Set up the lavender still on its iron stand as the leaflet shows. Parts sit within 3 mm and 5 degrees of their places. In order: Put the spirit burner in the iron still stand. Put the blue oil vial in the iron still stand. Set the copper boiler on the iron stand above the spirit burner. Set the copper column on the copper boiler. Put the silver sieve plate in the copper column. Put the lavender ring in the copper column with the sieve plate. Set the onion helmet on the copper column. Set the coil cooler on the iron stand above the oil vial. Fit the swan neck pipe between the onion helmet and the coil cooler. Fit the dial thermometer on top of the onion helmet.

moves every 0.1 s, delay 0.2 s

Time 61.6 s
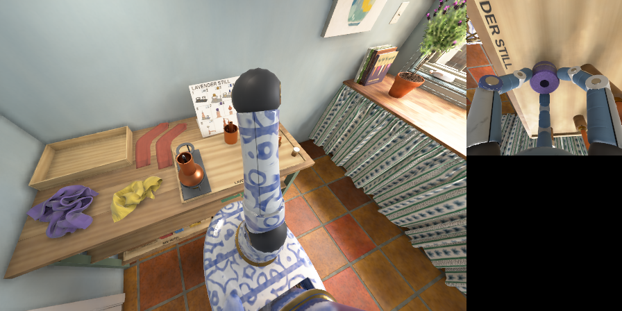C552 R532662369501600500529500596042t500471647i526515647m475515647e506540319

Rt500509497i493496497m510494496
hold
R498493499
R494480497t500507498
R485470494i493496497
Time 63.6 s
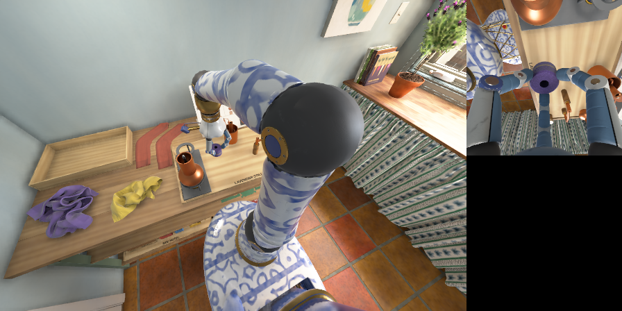C552 R472609347501600501529499596039t500473646i525514646m476514646e514527281

R457476484
R458479485
R465489488
R476501492i494495498m509496497
R486507495
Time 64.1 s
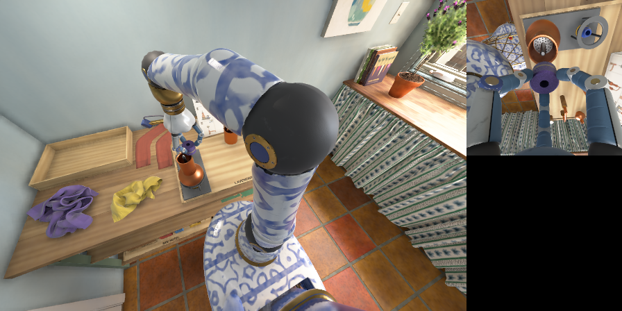C552 R451599340501600501529499596039t500473646i525514646m476514646e508527282

R495505498
hold
hold
hold
hold
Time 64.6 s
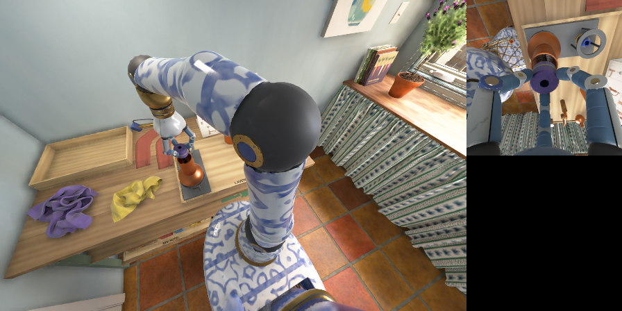C552 R449601339501600500529499596039t500473646i525514646m477515646e506527283

R500504500
R501508499500500501500
R501512499i492496497m507494497
R501515500
R500516500
R500516500
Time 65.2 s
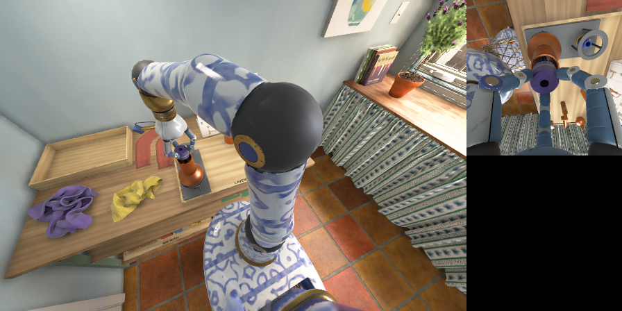C552 R449605339500600500529500596039t500473646i525514646m477514646e506527283

R500513500
R500510500
R500505500
R500502500
hold
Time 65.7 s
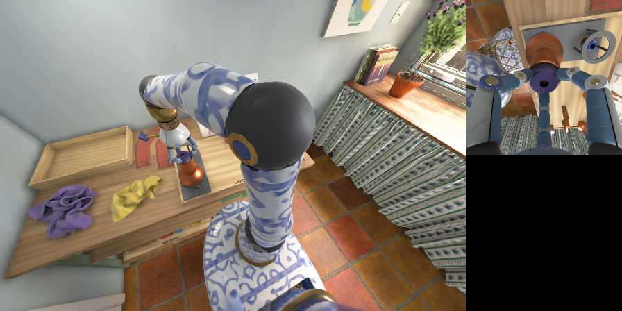C552 R449612339500600500529500596039t500473646i525514646m477514646e505528284

hold
Rt500504499i495497498m506497498
Rt500502500i498499500m502499500
Rt500499500i501500500m499500500
Ri501501500m499501500
Rt500498500i502501500m498501500
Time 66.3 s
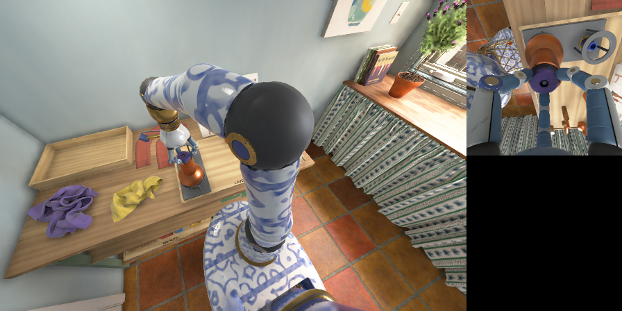C552 R449612339500600500529500596041t500472647i525514646m476514647e505528284

Rt500498500i502501500
Rt500494500i505503500m494503500
Ri504502500
Rt500496500
hold
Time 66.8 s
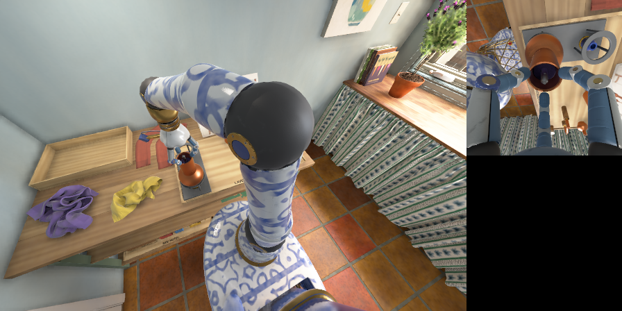C552 R449612339500600500529500596054t500465647i530517646m470517647e505528284

R500498500t500499500
R500491500
R500482500
R501477500
R501477500
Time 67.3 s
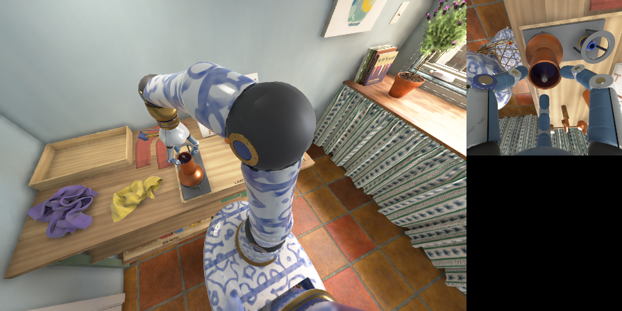C552 R449607339500600500529500596056t500464647i531517646m469518647e505527283

R500485500
hold
hold
hold
B500499500
B500492500
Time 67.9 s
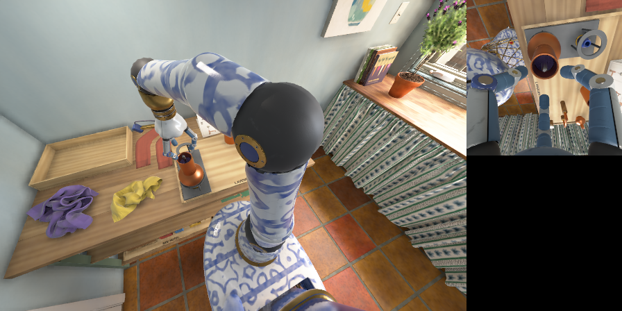C552 R449602339500600500529500596056t500464647i531517646m469518647e507527283

B500479500
B500466500
B500459500
B500461499
B500471499
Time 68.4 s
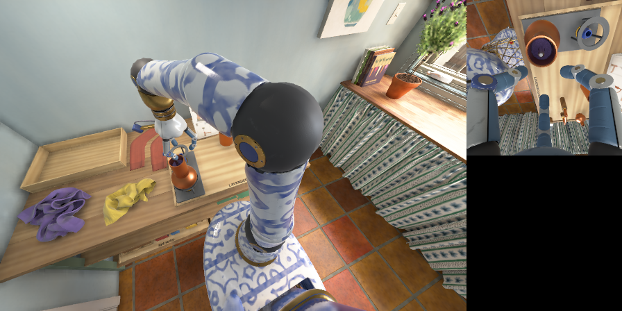C552 R449602339500600500529500596056t500464647i531517646m469518647e506527283

B500485500
hold
hold
hold
hold
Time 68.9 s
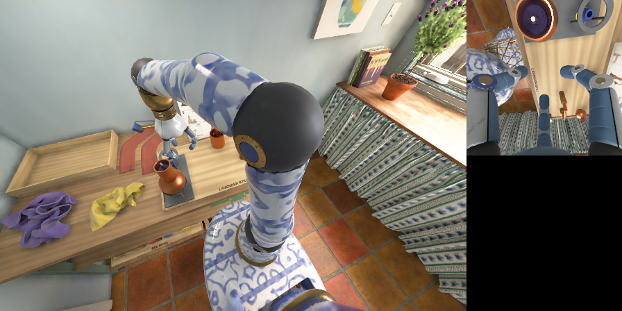C552 R449602339500600500529500596056t500464647i531517646m469518647e507527283

R512504511t500502500i499500501m502499500
R525509523t500505500i494497501m505497500
R534513533t500505500
R537514535t500505500i495497500m505497500
R539515537t500505500i495497500m505497500
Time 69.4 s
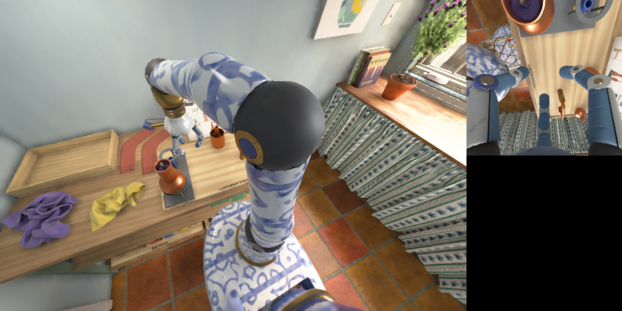C552 R460607349500600500529500596046t500469647i526515647m473516647e507527284

R539515537t500501500i497499499m502499499
R539516537t500504499i493496498m506496498
R539515536t500502500i499500500m501499500
R539515537t500503499i497498499m503498499
R539515537t500501501i502501501m499501501
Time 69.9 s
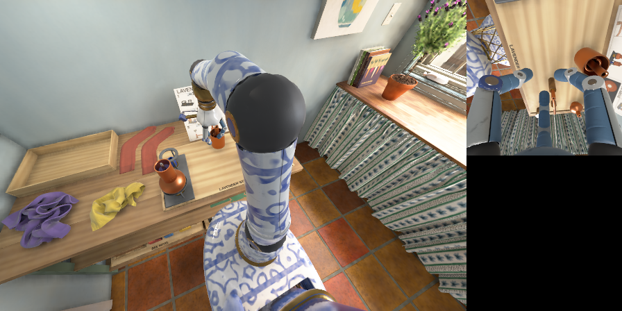C552 R481615368500600500529500596034t500474646i521512646m478512646e504529292

R539516537
R539516537
R538516536
R538515536
R539515536
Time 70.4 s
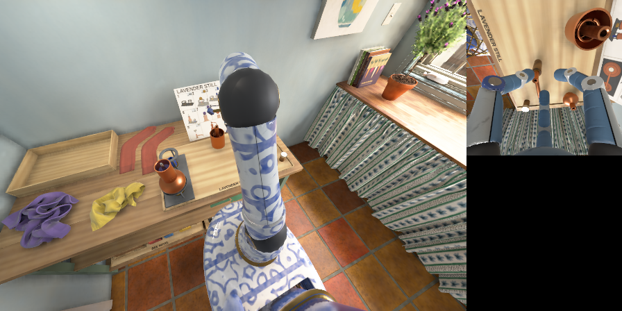C552 R502623388500600500529501596035t500474647i522513647m478513647e501535309

R539516536
R539517536502500500500
R538517537
R538516536
R538517536
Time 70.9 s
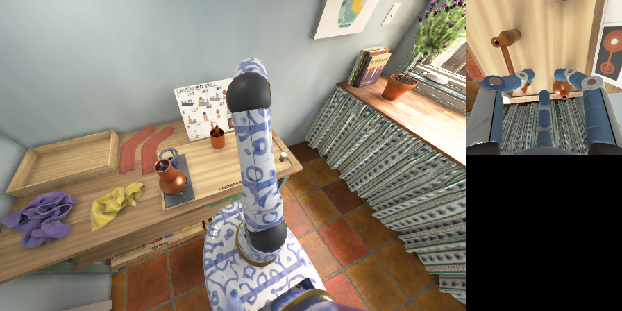C552 R523632407500600500529500596035t500474647i522513647m478513647e505546328

R537517535
R533516532
R527515526
R519513519
R510507510
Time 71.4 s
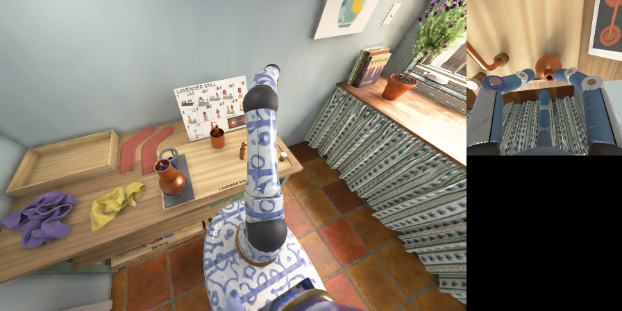C553 R540641422500600500529500596035t500474647i522513647m478513647e516564345

hold
hold
R499499500
R499501500
R499512499
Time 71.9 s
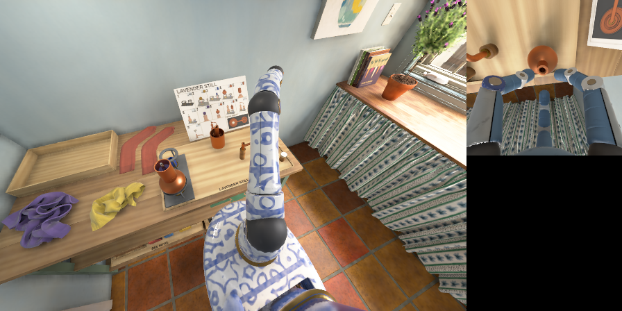C552 R542642424500600501529499596035t500474647i522513647m478513647e518567347

R499523497
R499526498
R499522499e494506503
R500513500
R500505500
